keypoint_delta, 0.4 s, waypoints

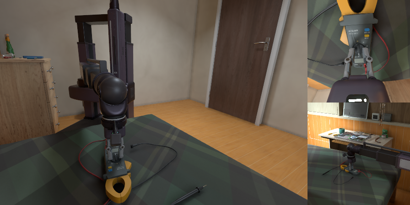R -108 281 399, -1 100 0, -95 -1 -33, 18. Camera 330, 1 28 96, 100 -3 0

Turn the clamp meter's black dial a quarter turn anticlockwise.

R498500500487499494521500506
